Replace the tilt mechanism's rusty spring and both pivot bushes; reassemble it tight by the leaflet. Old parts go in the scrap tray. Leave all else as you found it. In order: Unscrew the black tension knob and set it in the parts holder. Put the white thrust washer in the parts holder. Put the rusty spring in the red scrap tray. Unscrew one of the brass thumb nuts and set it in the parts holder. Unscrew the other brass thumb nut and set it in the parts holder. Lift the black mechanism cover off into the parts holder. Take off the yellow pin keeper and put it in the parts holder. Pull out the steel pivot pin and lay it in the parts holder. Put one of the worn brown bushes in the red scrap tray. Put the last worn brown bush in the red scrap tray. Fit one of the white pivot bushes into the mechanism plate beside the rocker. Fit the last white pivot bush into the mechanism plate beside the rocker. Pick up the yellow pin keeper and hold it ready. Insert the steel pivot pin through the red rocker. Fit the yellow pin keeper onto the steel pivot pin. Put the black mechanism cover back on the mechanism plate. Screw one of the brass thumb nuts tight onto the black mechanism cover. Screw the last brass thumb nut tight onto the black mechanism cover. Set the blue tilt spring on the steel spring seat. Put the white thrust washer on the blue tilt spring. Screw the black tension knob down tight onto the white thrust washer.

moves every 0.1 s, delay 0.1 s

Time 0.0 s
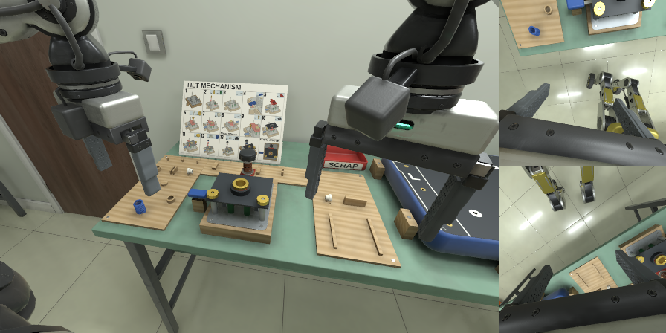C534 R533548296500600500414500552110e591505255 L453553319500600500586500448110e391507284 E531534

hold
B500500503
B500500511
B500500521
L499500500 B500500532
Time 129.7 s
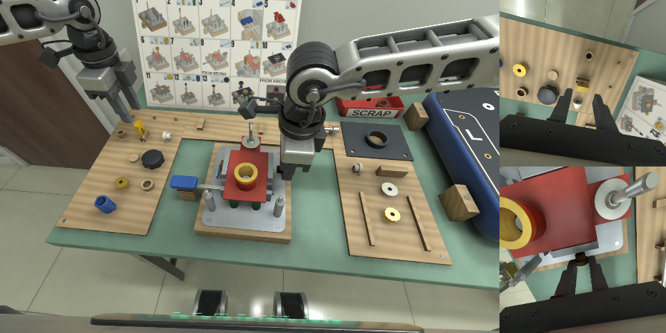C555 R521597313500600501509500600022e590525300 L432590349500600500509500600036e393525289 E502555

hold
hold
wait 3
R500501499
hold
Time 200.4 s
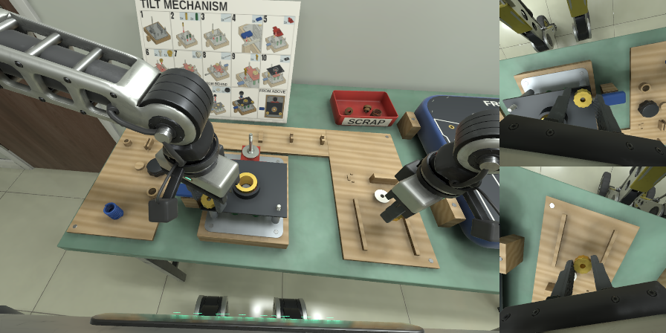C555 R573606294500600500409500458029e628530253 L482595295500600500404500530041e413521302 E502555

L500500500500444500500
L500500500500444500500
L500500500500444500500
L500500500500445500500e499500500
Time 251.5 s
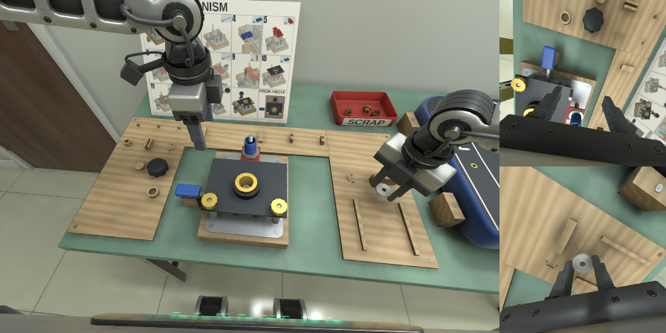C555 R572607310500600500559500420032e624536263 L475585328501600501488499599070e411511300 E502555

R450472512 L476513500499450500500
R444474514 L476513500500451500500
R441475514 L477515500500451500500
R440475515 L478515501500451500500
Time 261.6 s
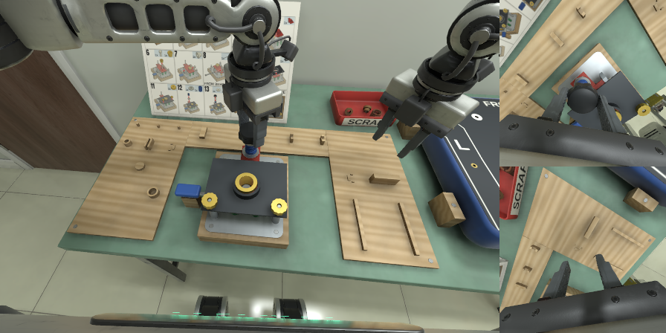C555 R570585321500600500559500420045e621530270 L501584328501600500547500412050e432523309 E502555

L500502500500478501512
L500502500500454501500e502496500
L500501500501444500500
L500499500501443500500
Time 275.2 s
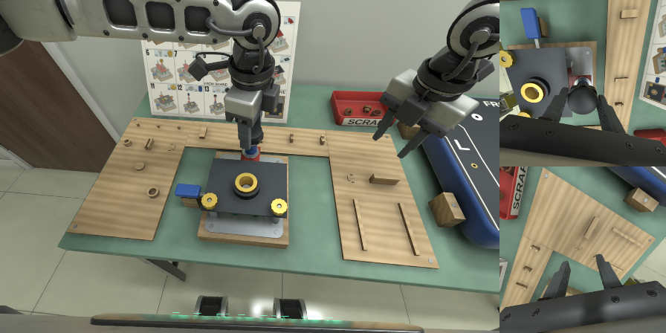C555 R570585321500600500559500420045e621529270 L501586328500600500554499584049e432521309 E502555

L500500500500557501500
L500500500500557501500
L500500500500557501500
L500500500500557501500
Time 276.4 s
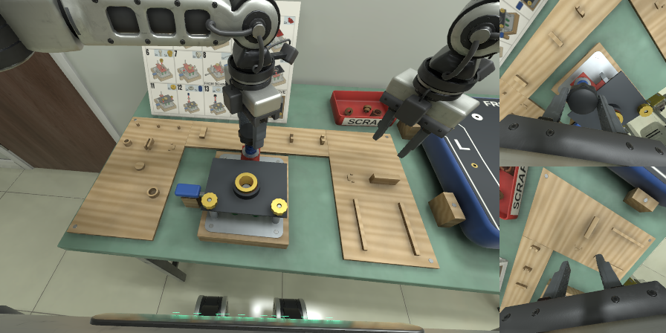C555 R570585321500600500559500420045e621529270 L501586328500600500547500412049e432524309 E502555

L500500500500477500512
L500500500500454500500
L500500500500444501500
L500500500500443501500e502494500
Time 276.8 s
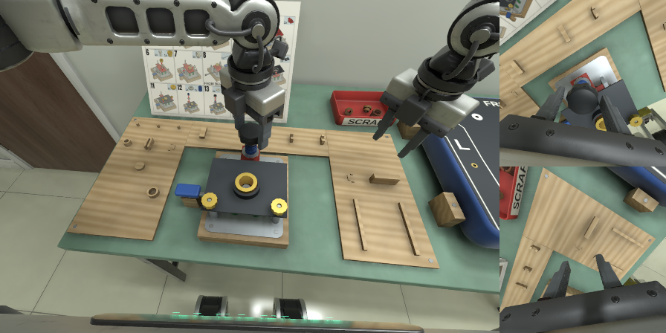C555 R570585321500600500559500420045e621529270 L501586328501600500579499439061e432523309 E502555

L500500500500443500500
L500500500501443500500
L499500500500443500500
L500500500500444500500
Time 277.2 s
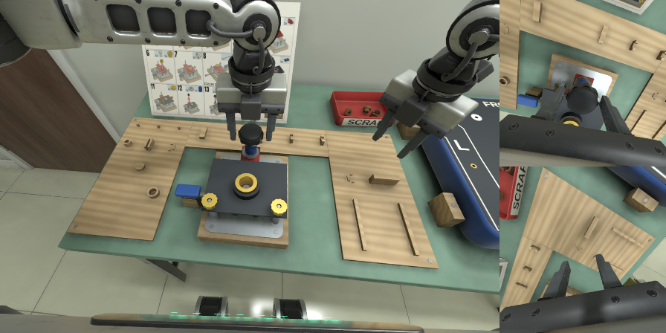C555 R570585321500600500559500420045e621529270 L501586328500600500598500519061e432522309 E502555

L500500500500444500500
L500500500500443500500e502496500
L500500500500443500500
L500500500500443500500
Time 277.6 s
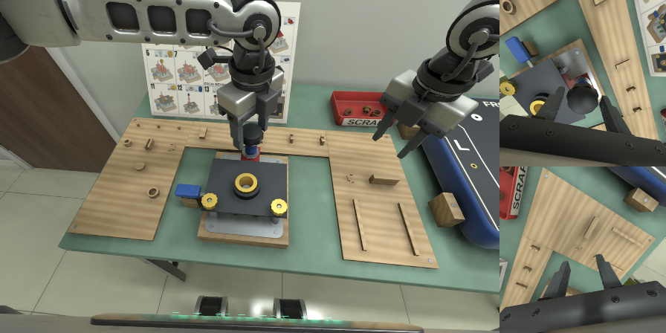C555 R570585321500600500559500420045e621529270 L501586328500600500552500585061e433521309 E502555

L500500500501443500500
L500500500501443500500e500493499
L500500500500444500500
L500500500500444500500
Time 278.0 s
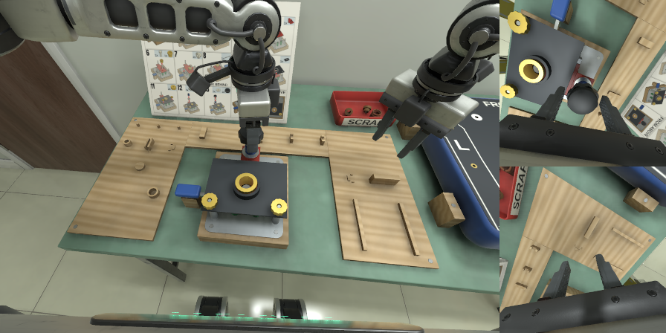C555 R570585321500600500559500420045e621529270 L501586328500600500471500596061e433519309 E502555

L500500500500443500500
L500500500500443500500
L500500500500443500500
L500500500500443500500
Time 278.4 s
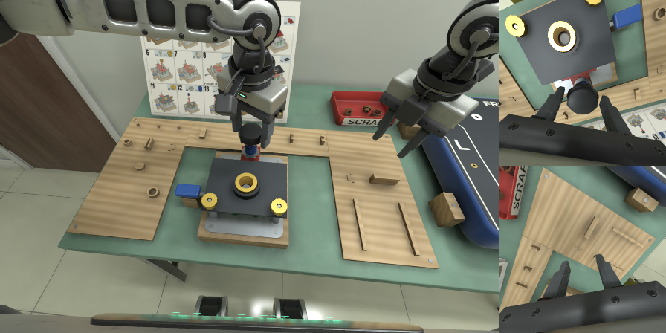C555 R570585321500600500559500420045e621529270 L501586328500600500410500543061e433517308 E502555

L500500500500444500500e502492499
L500500500501451500460
L500500500501490500460
L500500500500532500460
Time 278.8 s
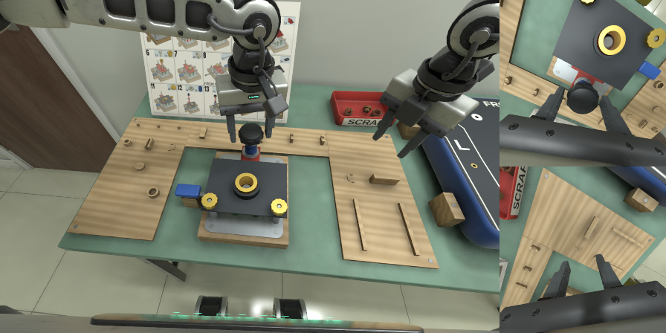C555 R570585321500600500559500420045e621529270 L501586328500600501404500473051e434515308 E502555

L500500500499553500490
L500500500499556500490
L500500500500556500490
L500500500500557500500
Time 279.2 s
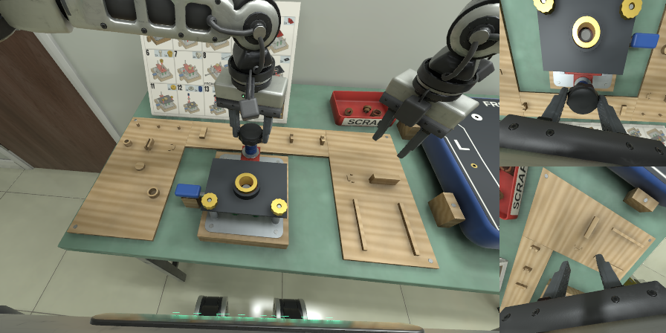C555 R570585321500600500559500420045e621529270 L501586328500600500411500545051e433518309 E502555

L500500500500557500500
L500500500500557500500
L500500500500557500500e500501500
L500500500500557500500
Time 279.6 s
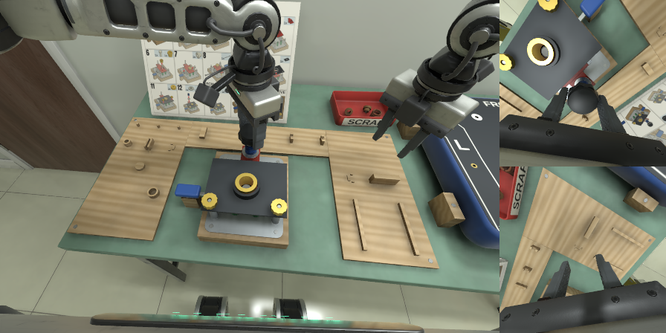C555 R570585321500600500559500420045e621529270 L501586328500600500474500597051e433520309 E502555

L500500500500557500500
L500500500500557500500
L500500500500557500500
L500500500500557500500
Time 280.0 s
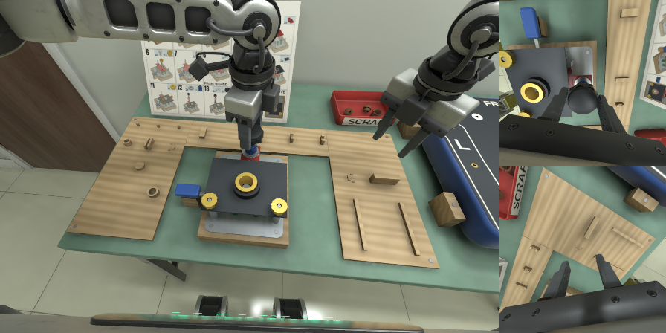C555 R570585321500600500559500420045e621529270 L501586328500600500555500584051e432521309 E502555

L500500500500556500500
L500500500500556500500
L500500500500557500500e500500500
L500500500500557500500
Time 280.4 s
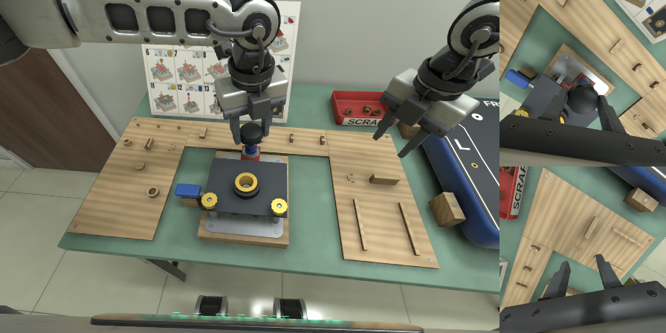C555 R570585321500600500559500420045e621529270 L501586328501600500599499516051e432522309 E502555

L500500501500557500500
L500500501500557500500
L500500500500557500500
L500500500500553500500
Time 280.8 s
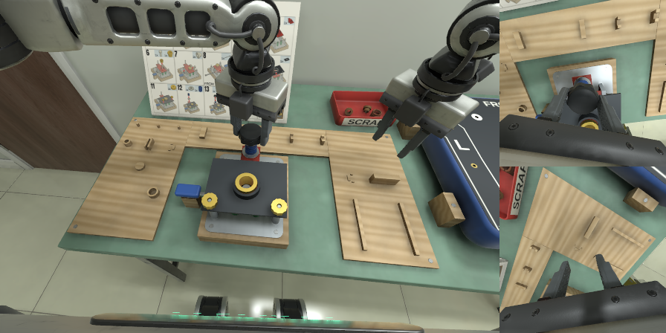C555 R570585321500600500559500420045e621529270 L501586328500600500578500437051e432524309 E502555

L500500500500534500500
hold
hold
hold
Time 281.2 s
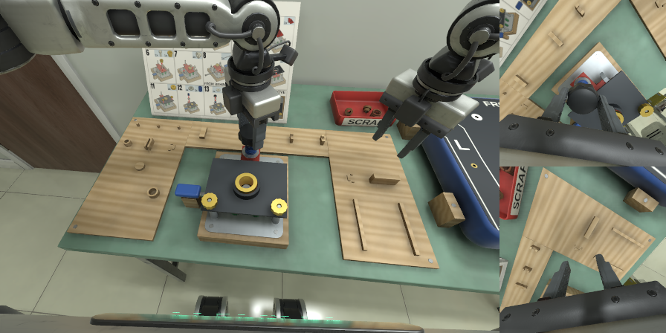C555 R570585321500600500559500420045e621529270 L501586328500600500547500412051e432524309 E502555

L501500500500477500511
L501500500500454500500e502495500
L500500500500444500500
L500500500500443500500
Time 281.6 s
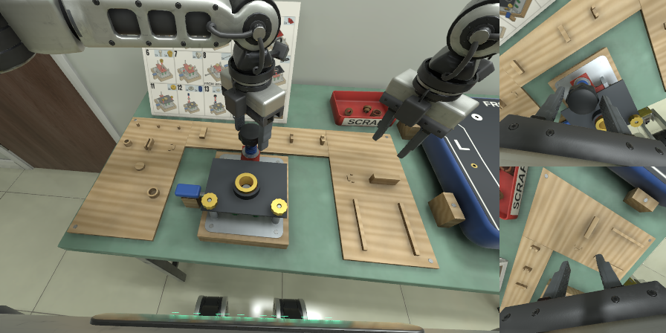C555 R570585321500600500559500420045e621529270 L501586328500600500579500439062e432523309 E502555

L500500500500443500500
L500500500500443500500
L500500500500443500500
L499500500500443500500
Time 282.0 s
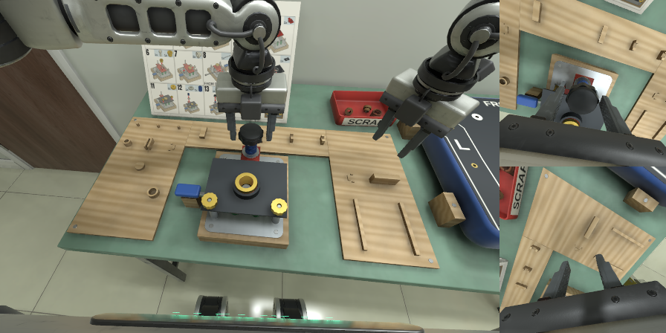C555 R570585321500600500559500420045e621529270 L501586328500600500598500519062e432522309 E502555

L500500500500444500500e502495500
L500500500500444500500
L500500500500443500500
L500500500500443500500
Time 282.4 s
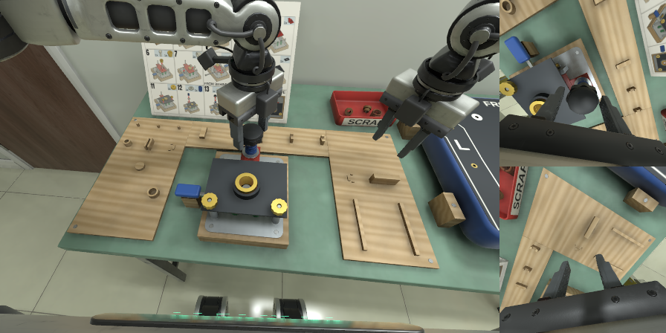C555 R570585321500600500559500420045e621529270 L501586328500600500552500585062e432521309 E502555

L500500500500443500500
L500500500500443500500
L500500500500443500500e501492499
L500500500500443500500
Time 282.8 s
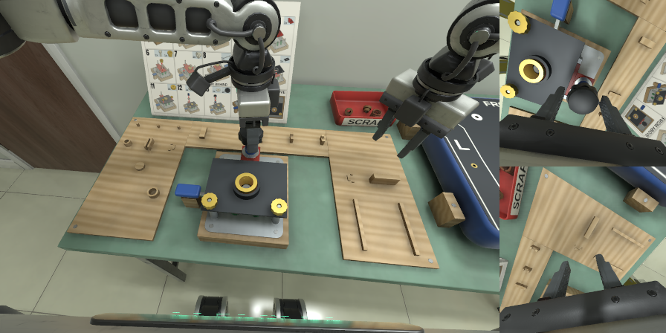C555 R570585321500600500559500420045e621529270 L501586328500600500471500596062e433519309 E502555

L500500500500444500500
L500500500500444501500
L500500500500443501500
L500500500501450500460
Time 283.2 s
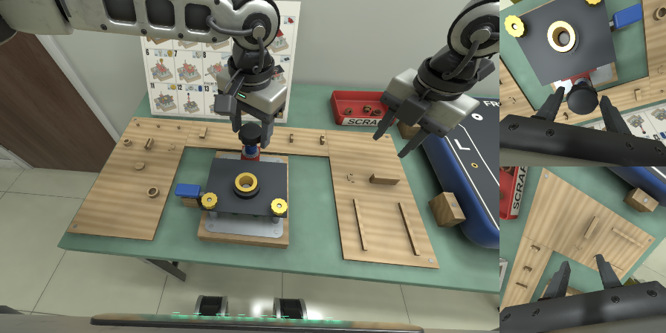C555 R570585321500600500559500420045e621529270 L501586328500600500410500543062e434517308 E502555

L500500500501488500460
L500500500500528500460
L500500500500548500490
L500500500500552500490
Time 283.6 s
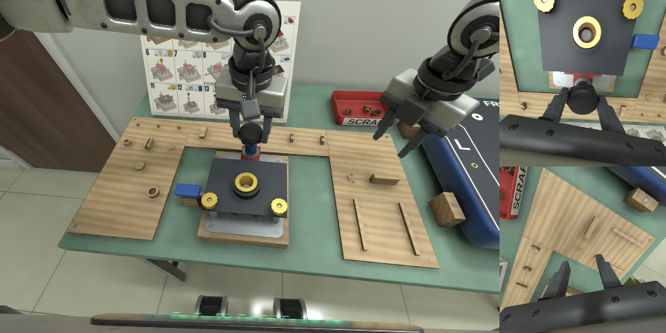C555 R570585321500600500559500420045e621529270 L501586328500600500409500542049e433518308 E502555

L500500500499552500490
L500500500499552500500
L500500500499551500500
L500500500499551500500e500500500
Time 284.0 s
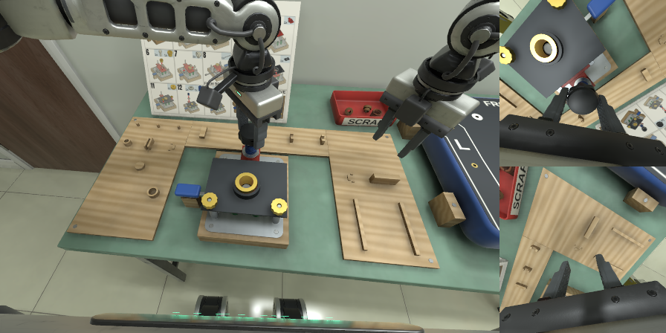C555 R570585321500600500559500420045e621529270 L501586328500600500464500593049e432520309 E502555

L500500500500552500500
L500500500500552500500
L500500500499552501500
L500500500500552501500
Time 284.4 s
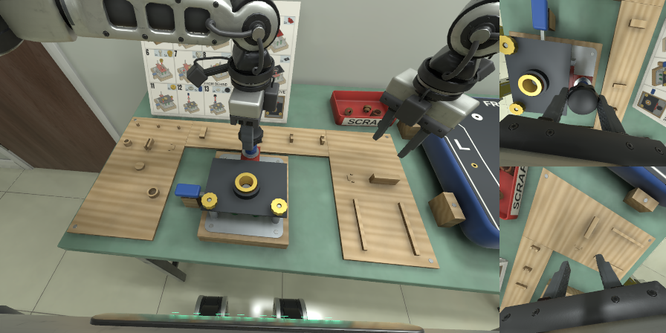C555 R570585321500600500559500420045e621529270 L501586328501600500537499593049e432521309 E502555

L500500500500552501500
L500500500500552501500
L500500500500553501500
L500500500500553501500
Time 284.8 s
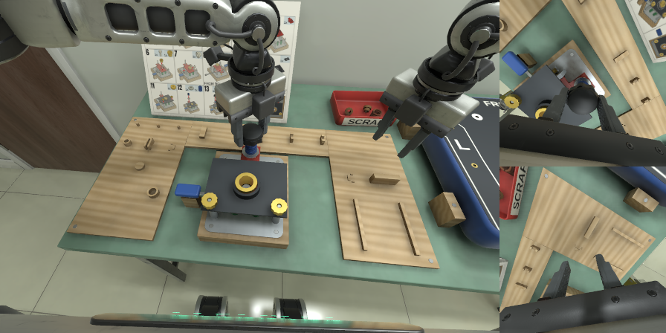C555 R570585321500600500559500420045e621529270 L501586328501600500591499542049e432522309 E502555

L500500500500552501500
L500500500500552501500
L500500500500553501500e501498500
L500500500500553501500
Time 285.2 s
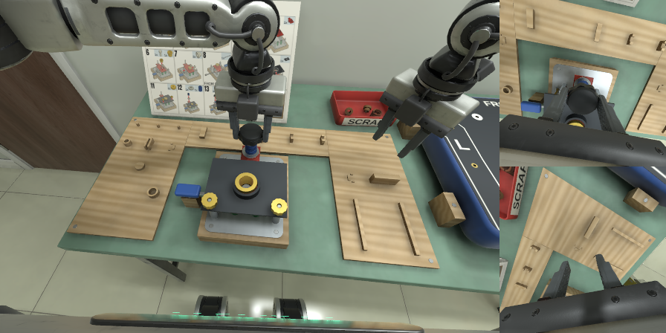C555 R570585321500600500559500420045e621529270 L501586328501600500595499468049e432523309 E502555

L500500500500553501500
L500500500500550501500
L500500500500532501500
L500500500500513501500
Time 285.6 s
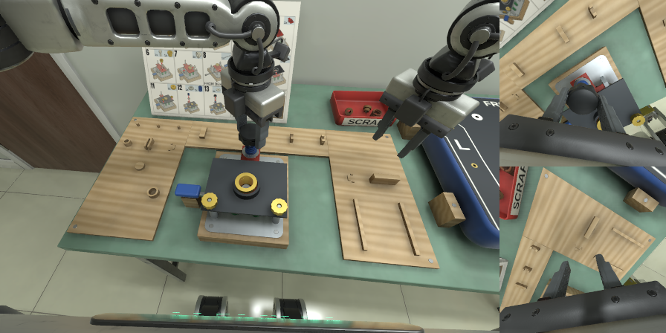C555 R570585321500600500559500420045e621529270 L501586328501600500551500414049e432524309 E502555

hold
hold
L500500500501502500514
hold
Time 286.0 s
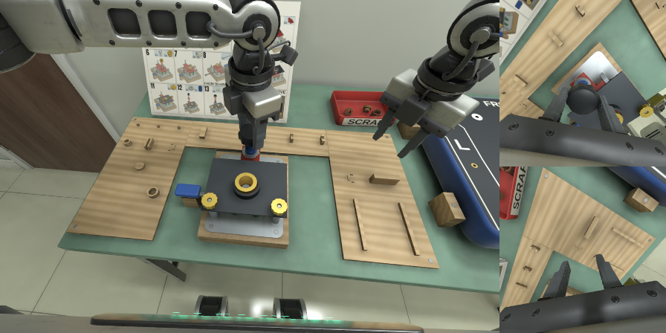C555 R570585321500600500559500420045e621529270 L501586328500600500547499412049e432524309 E502555

hold
hold
L500499500
L500495500
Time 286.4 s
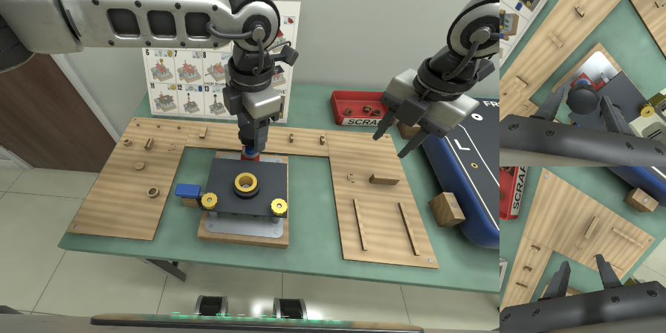C555 R570585321500600500559500420045e621529270 L501586328500600500546500411063e432524309 E502555

L499489500
L494482501500498500500
L485478501500495500500
L471482502500490500500
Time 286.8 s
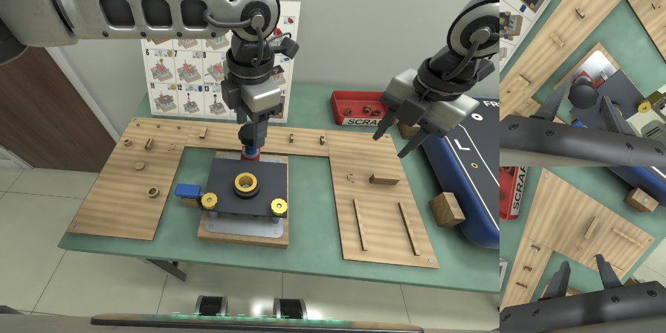C555 R570585321500600500559500420045e621529270 L500580328500600501548500412063e429520308 E502555

L457489504500485500500
L446497506499481500500
L440504506499479500500e453500479
L438509506500478500500
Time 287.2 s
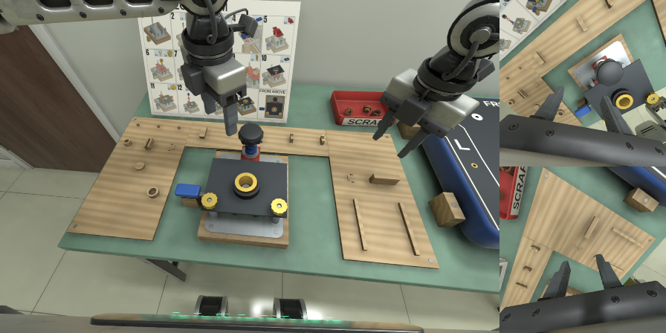C555 R570585321500600500559500420045e621529270 L480577330501600500567500426063e410520301 E502555

L439510506500478500500
L438511506500479501500
L439512506500479501500
L443511505500480500500
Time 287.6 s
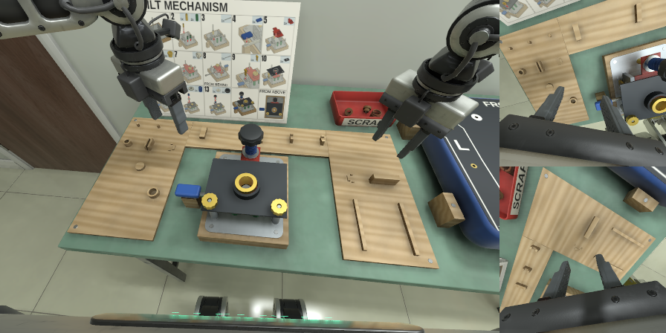C555 R570585321500600500559500420045e621529270 L454582332500600501587500451063e393523288 E502555

L450509505500482500500
L463506504500487501500
L477505502500492501500
L489502501500496500500
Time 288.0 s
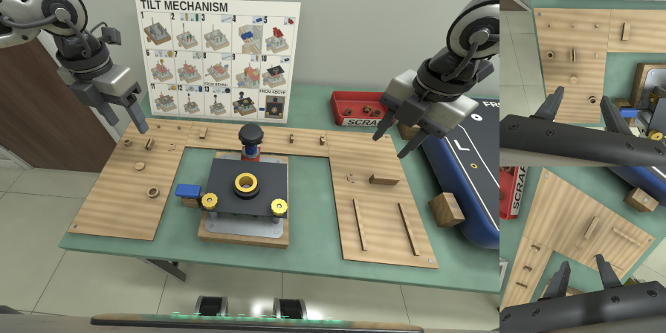C555 R570585321500600500559500420045e621529270 L435585334500600501596500472063e386525280 E502555

hold
L500500500
hold
hold
hold
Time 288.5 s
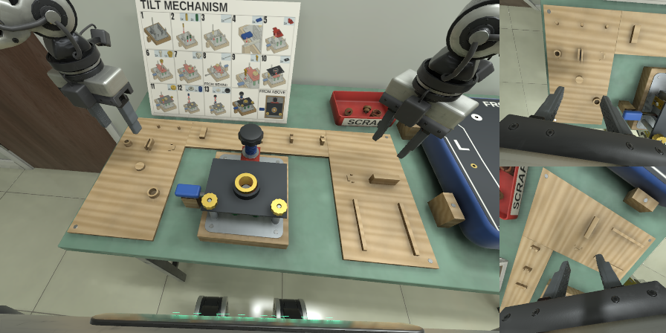C555 R570585321500600500559500420045e621529270 L433585334500600501597500475063e385525280 E502555

R493501497500497500500
R484501492500492500500
R471501485500485500500
R461501480500480500500
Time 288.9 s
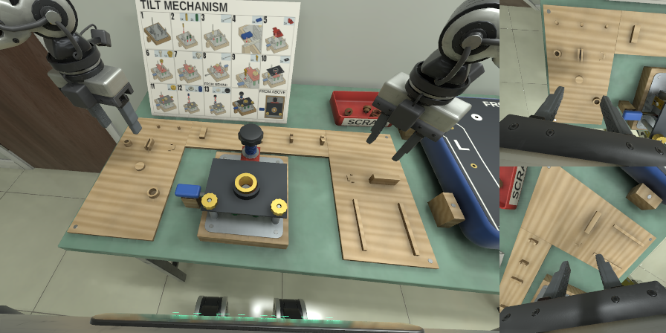C555 R563586318500600500569500427045e620529273 L433585334500600501597500475063e385525280 E502555

R452502475500476500500
R448503473500473500500
R446503472500472500500
R446503472499472500500
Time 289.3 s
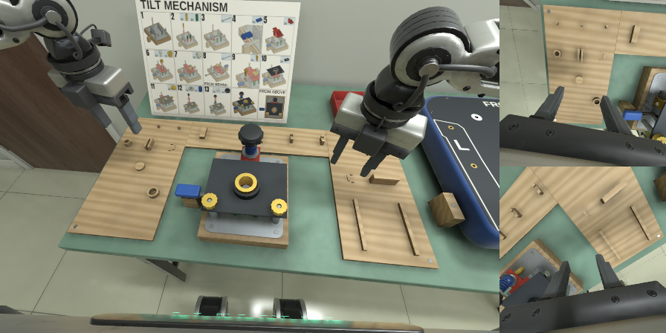C555 R541587307500600501591500458045e610531285 L433585334500600501597500475063e385525280 E502555

R446503472499472500500e459500536
R448504473500473501500
R456507477500477501500
R466512482500483501500
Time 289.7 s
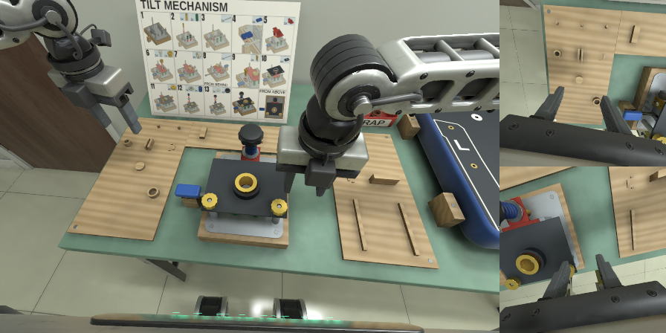C555 R520589295500600500600500496045e592532299 L433585334500600501597500475063e385525280 E502555

R480515490500490500500
R490516495500495500500
R497513498
R500508500
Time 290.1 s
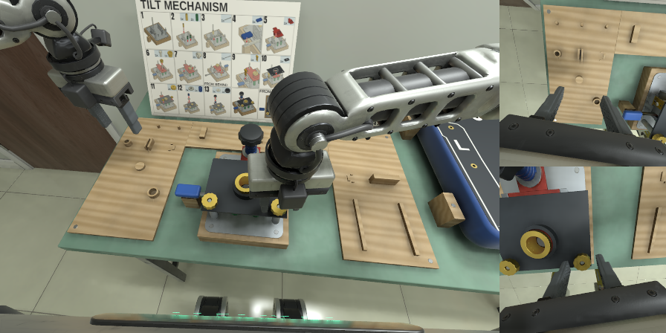C555 R514595292500600500600500507045e585536301 L433585334500600501597500474063e385525280 E502555

hold
R500501500500500500460
R500500500500500500460
R500500500500500500470
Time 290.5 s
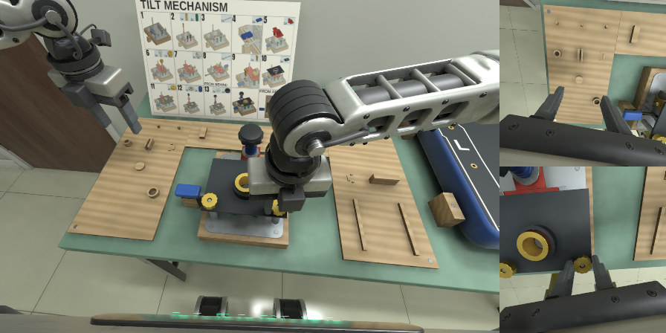C555 R514596292500600500600500507029e586536301 L433585334500600501597500475063e385525280 E502555

hold
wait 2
R500500500500519500500
R500500500500539500500
R500500500500548500500e501502500
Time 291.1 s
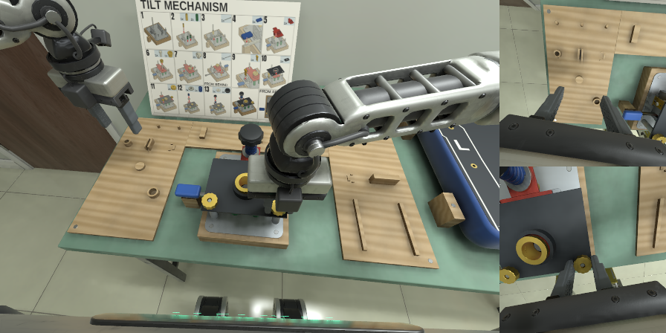C555 R514596292500600500598500480029e585537301 L433585334500600501597500475063e385525280 E502555

R501500500500545500500 Le501497501
R501500500500530500500
hold
hold
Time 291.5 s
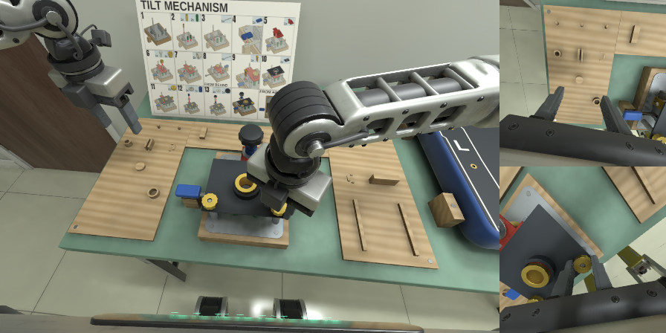C555 R514596292500600500581500441029e586538301 L433586334500600501597500475063e385525280 E502555

hold
R501500500500500500513
hold
hold
